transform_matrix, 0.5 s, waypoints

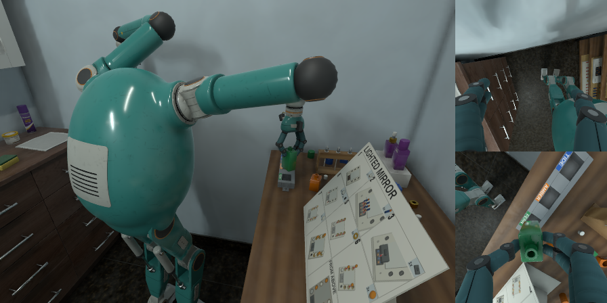R 290 -449 141, -1 0 -100, 78 -62 -1, 29, tips 0 -23 145, 12 23 146, -12 23 146. L 283 330 319, 0 0 -100, 0 -100 0, 126, tips 0 75 145, 12 -74 147, -12 -74 147. Base. Camera -540 -643 559, 78 44 -45, 48 -88 -3
right matrix: 0.620 0.785 -0.009 0.290 0.785 -0.620 0.004 -0.449 -0.002 -0.009 -1.000 0.141; gripper: 0.029; thumb: 0.000 -0.023 0.145; index: 0.012 0.023 0.146; middle: -0.012 0.023 0.146
left matrix: 1.000 0.000 0.003 0.283 0.000 -1.000 -0.004 0.330 0.003 0.004 -1.000 0.319; gripper: 0.126; thumb: 0.000 0.075 0.145; index: 0.012 -0.074 0.147; middle: -0.012 -0.074 0.147
base: 0.000 0.000 0.000

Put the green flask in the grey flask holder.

right matrix: 0.921 0.389 -0.006 0.292 0.389 -0.921 0.008 -0.446 -0.003 -0.010 -1.000 0.129; gripper: 0.014; thumb: 0.000 -0.010 0.140; index: 0.012 0.013 0.143; middle: -0.012 0.013 0.143
